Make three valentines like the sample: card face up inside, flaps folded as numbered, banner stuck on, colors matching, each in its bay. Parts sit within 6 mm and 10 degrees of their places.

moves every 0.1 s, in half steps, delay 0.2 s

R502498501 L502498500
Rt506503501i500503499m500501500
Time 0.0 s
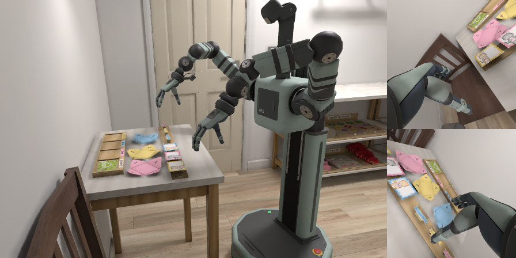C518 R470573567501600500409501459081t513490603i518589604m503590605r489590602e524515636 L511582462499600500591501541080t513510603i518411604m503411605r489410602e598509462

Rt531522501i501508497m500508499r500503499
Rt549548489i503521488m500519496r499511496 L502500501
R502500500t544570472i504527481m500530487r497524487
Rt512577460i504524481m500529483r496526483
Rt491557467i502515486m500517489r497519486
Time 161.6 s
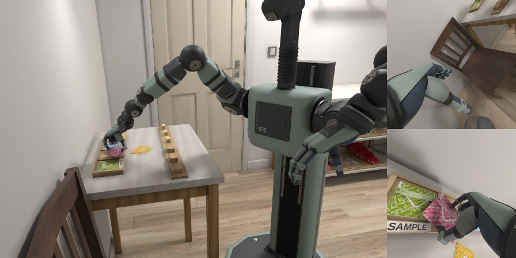C518 R418607513500600497405501531038t512505597i512574597m505537556r491535550e500516499 L563568378500600500600500505080t513510603i518411604m503411605r489410602e649531399

R470504531500446500500
R475508526500456500500
R482510521500468500500
R489512515500478500500
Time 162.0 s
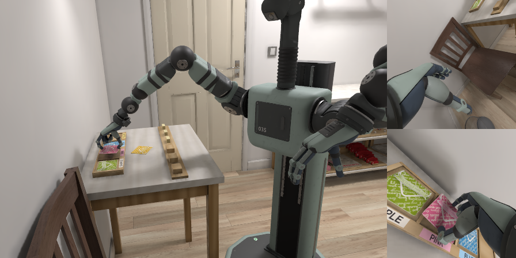C518 R411608520501600497400501491038t512505597i512574597m505537556r491535550e491517513 L563568379500600500600500505080t513510603i518411604m503411605r489410602e649531399

R496506507
hold
hold
hold
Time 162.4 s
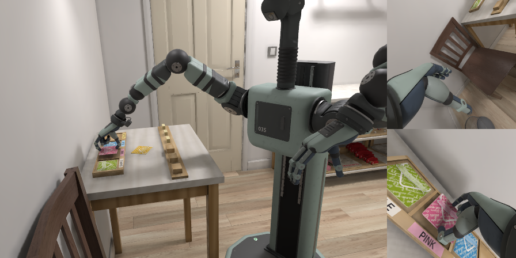C518 R408610522502600497403501478038t512505597i512574597m505537556r491535550e486520519 L563568379500600500600500505080t513510603i518411604m503411605r489410602e649531399

R500500502
R500500502
hold
hold
hold
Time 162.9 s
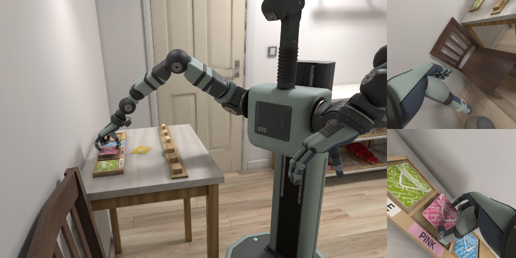C518 R408610522502600497402501478038t512505597i512574597m505537556r491535550e486520519 L563568379500600500600500505080t513510603i518411604m503411605r489410602e649531399

hold
hold
R502498500
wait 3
R504510501
R507520503500498500500
R505524503e492516492
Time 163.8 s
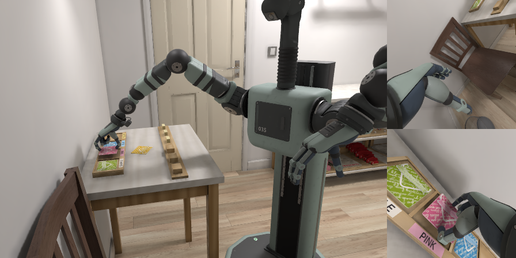C518 R409610522502600497402501478038t512505597i512574597m505537556r491535550e486520519 L563568379500600500600500505080t513510603i518411604m503411605r489410602e649531399

R502518501
hold
R502502501
hold
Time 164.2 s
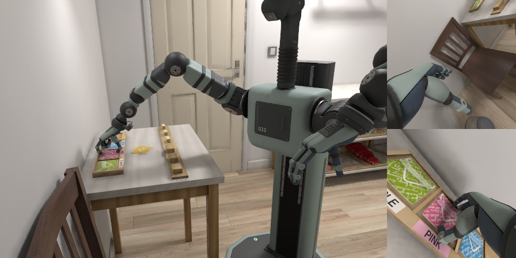C518 R409614522502600497403501477038t512505597i512574597m505537556r491535550e485522518 L563568379500600500600500505080t513510603i518411604m503411605r489410602e649531399

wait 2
R500496502t500503500i500497500
Rt500501500i500499500
Rt500500501i500500501
R502496501t500499501i500501501
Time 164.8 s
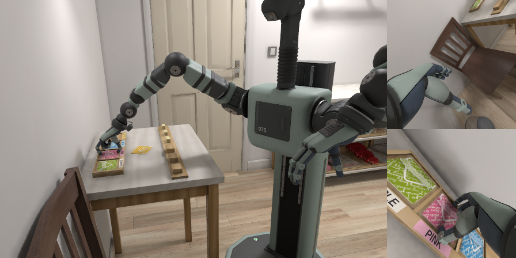C518 R409614522502600497403501477038t512505597i512574597m505537556r491535550e485523518 L563568379500600500600500505080t513510603i518411604m503411605r489410602e649531399

R502492501t500498502i500502502
R502488501t500498502i500502502
R502480500t500498503i500503504m500500502r500500501
R500470500t500498502i500503503m500500504r500499503
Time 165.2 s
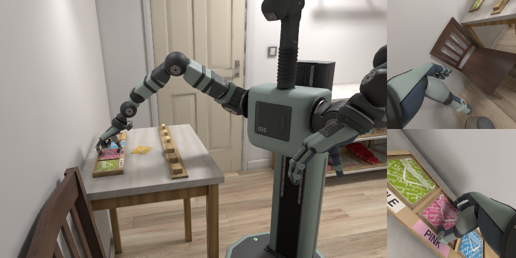C518 R409614522502600497403501477040t512504598i512575598m505537556r491535550e485522518 L563568379500600500600500505080t513510603i518411604m503411605r489410602e649531399

R500462502t500498502m500500505r500499504
R502460501m500500504r500499504
R502472501m500500503
hold
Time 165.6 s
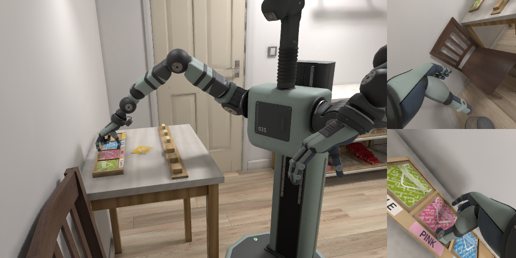C518 R409608522502600497403501477044t512501601i512578602m505536559r492534552e487519519 L563568379500600500600500505080t513510603i518411604m503411605r489410602e649531399

Rr500500501
hold
hold
hold
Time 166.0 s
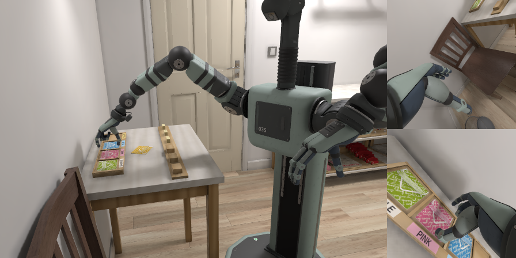C518 R409605522502600497403501477045t512500602i512579602m505536562r492534555e488517519 L563568379500600500600500505080t513510603i518411604m503411605r489410602e649531399

R525494509t500498503i500502503
R547488516
R562488529500498502500
R562492537500492502500t501499500
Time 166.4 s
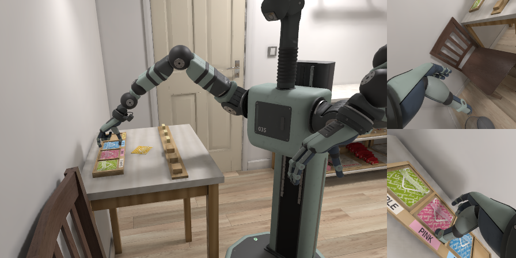C518 R411605522502600497403502477046t512500602i512579603m505536562r492534555e489517519 L563568379500600500600500505080t513510603i518411604m503411605r489410602e649531399

R546496530500476500500
R525498519501458498500
R513500513502444500500
R513500513500438500500
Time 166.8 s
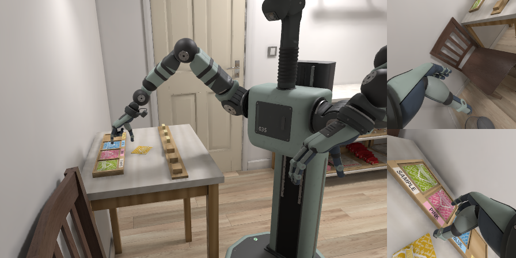C518 R423603528502600497406501466048t513498604i512581605m505536562r492534555e494511522 L563568379500600500600500505080t513510603i518411604m503411605r489410602e649531399

R518500514500434500500
R520498514500434500500
R520498514500434500500
R518498514500432500500
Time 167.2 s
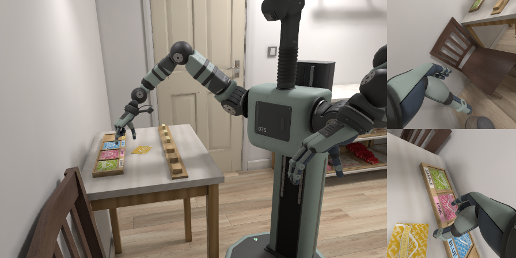C518 R426603531503600499430501428049t513497604i512581605m505536562r492534555e489513533 L563568379500600500600500505080t513510603i518411604m503411605r489410602e649531399

R518500514500432500500
R518500514500434500500e482538555
R519500512500434500500e488536562
R519498512500434500500e490540564
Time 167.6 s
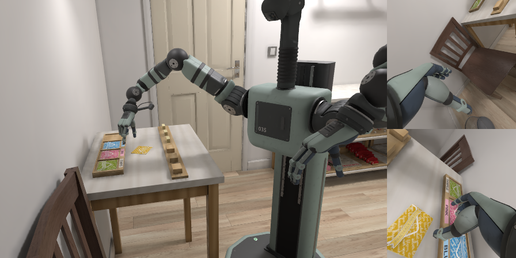C518 R429603534503600500472501404049t513497604i512581605m505536562r492534555e484520544 L563568379500600500600500505080t513510603i518411604m503411605r489410602e649531399

R519500512500434500500e490546556
R519502512500434500500e488550548
R519502512500434498500e488554538
R519504512501434498500
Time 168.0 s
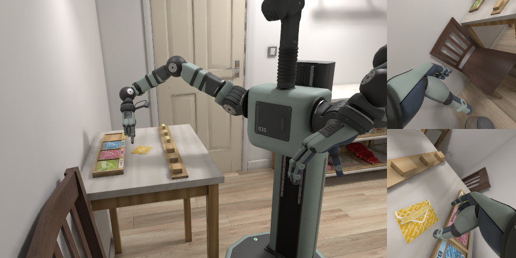C518 R433603536503600500520500402049t513497604i512581605m505536562r492534555e482528557 L563568379500600500600500505080t513510603i518411604m503411605r489410602e649531399

R518506514502434500500
R519506512502434500500e489528498
R519508510500434500500
R518508508500434500500
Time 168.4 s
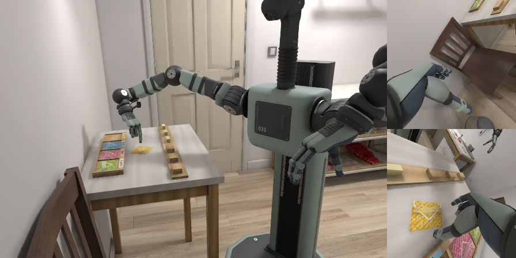C518 R435604538503600502558500419049t513497604i512581605m505536562r492534555e479539563 L563568379500600500600500505080t513510603i518411604m503411605r489410602e649531399

R514512509502440500500
R512512506502444500500
R509510504500454500500e491498469
R507510503500464500500e493492469
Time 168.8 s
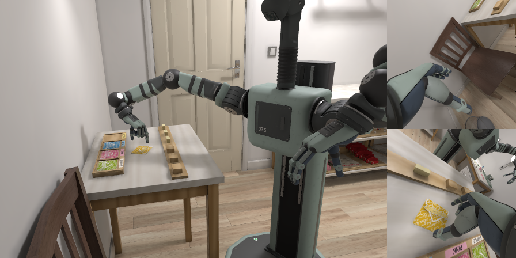C518 R438606540502600503589499454049t513497604i512581605m505536562r492534555e477542560 L563568379500600500600500505080t513510603i518411604m503411605r489410602e649531399

R507516503500478500500e494494473
R507524503500488500500
R505518503500496500500
hold
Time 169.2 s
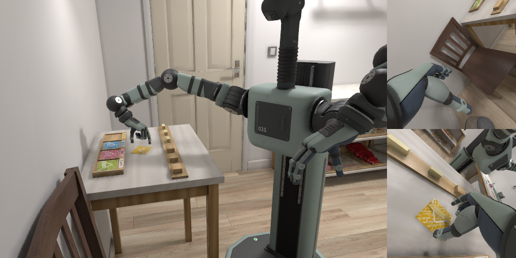C518 R440610541502600503598499480049t513497604i512581605m505536562r492534555e475541554 L563568379500600500600500505080t513510603i518411604m503411605r489410602e649531399

hold
hold
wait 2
R502514501
R502530501
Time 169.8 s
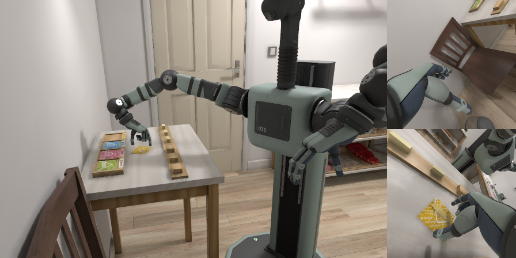C518 R440611541502600503598499481049t513497604i512581605m505536562r492534555e475542553 L563568379500600500600500505080t513510603i518411604m503411605r489410602e649531399

R502534501
R502526500
R502514500
hold
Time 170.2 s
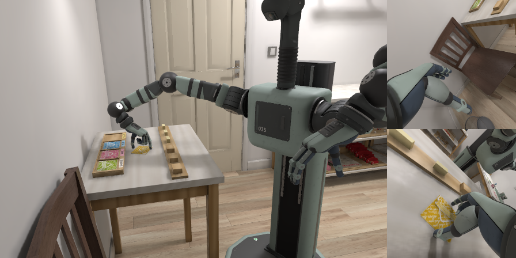C518 R440616542502600503598499480049t513497604i512581605m505536562r492534555e474545552 L563568379500600500600500505080t513510603i518411604m503411605r489410602e649531399

Ri500501500
Rt499501501
Rt499502499i500499497
R502510501t499505495i500496494
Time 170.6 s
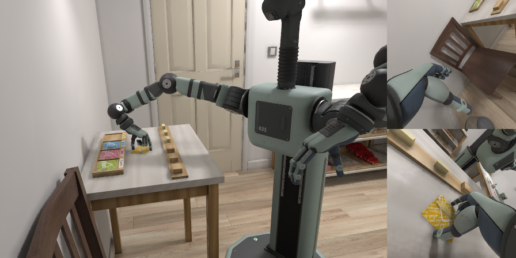C518 R440617541502600503598498481049t513497604i513580605m505536562r492534555e474546552 L563568379500600500600500505080t513510603i518411604m503411605r489410602e649531399

R500512502t499505494
R500512502t499507494i500495494
Rt500506498i500499500
Rt500507500i500494500m500500499r500500499
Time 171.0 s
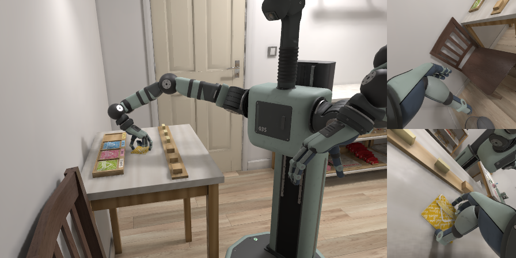C518 R439618541501600503598500481045t513499599i513577600m505536562r492534555e473546551 L563568379500600500600500505080t513510603i518411604m503411605r489410602e649531399

Ri500494500m500500497r500500497
R504496501t500505500
R505484503m500500497
R502474501m500500497r500500498
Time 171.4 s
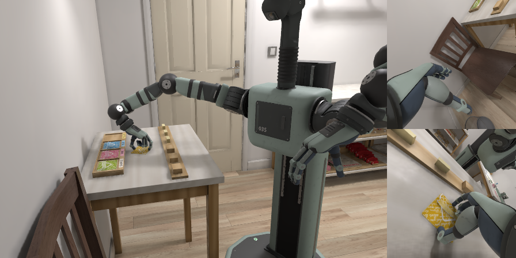C518 R440618541501600503598499481039t513504598i512575599m505536561r492534554e473546551 L563568379500600500600500505080t513510603i518411604m503411605r489410602e649531399

R502468501
R497464507500506500500
R491462512500516500500m500501498r500501498
R483468516500532500500
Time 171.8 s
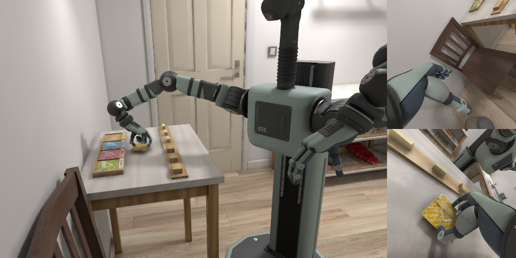C518 R440613542502600503598499480038t512505598i512573598m505536557r492534551e474544552 L563568379500600500600500505080t513510603i518411604m503411605r489410602e649531399

R478476521500548500500
R471484525500560500500
R467490528500566500500
R466492528500568502500
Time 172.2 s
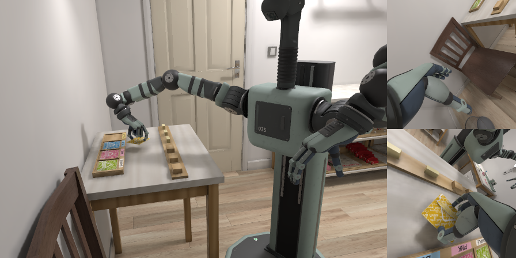C518 R436608544502600503592499460038t512505598i512573598m505537556r491535550e476543559 L563568379500600500600500505080t513510603i518411604m503411605r489410602e649531399

R466494530500568502500
R466496530500568502500
R466498530500568500500
R466498530500568500500
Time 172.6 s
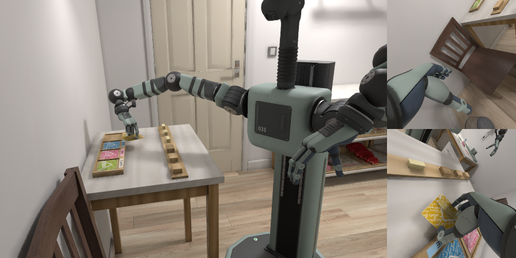C518 R428606551503600502557500418038t512505598i512573598m505537556r491535550e479546566 L563568379500600500600500505080t513510603i518411604m503411605r489410602e649531399

R466498530500568502500
R467498528500568502500
R467498528500568502500
R466498528500568500500
